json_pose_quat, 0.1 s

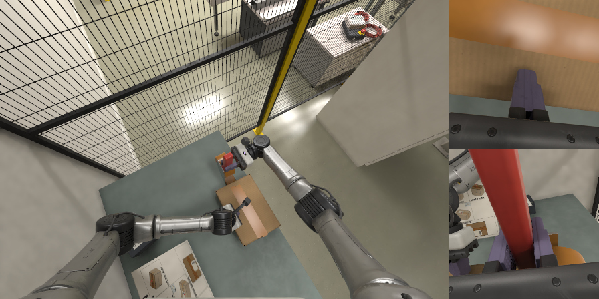R 430 -4 1117, -48 88 0, 88 48 -2, 22. L 246 -45 983, 17 -32 -93, -88 -48 0, 0. Base. Head 0 69. Camera 216 0 1843, 36 0 -93, 0 -100 0
{"right": {"position": [0.430, -0.004, 1.117], "rotation": [0.612, -0.364, -0.605, -0.355], "gripper": 0.022}, "left": {"position": [0.246, -0.045, 0.983], "rotation": [0.096, 0.845, -0.501, 0.160], "gripper": 0.000}, "base": [0.000, 0.000, 0.000], "head": [-0.001, 1.199]}

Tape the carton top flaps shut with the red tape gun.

{"right": {"position": [0.423, -0.009, 1.130], "rotation": [0.611, -0.360, -0.606, -0.360], "gripper": 0.000}, "left": {"position": [0.245, -0.045, 0.979], "rotation": [0.096, 0.846, -0.500, 0.159]}}
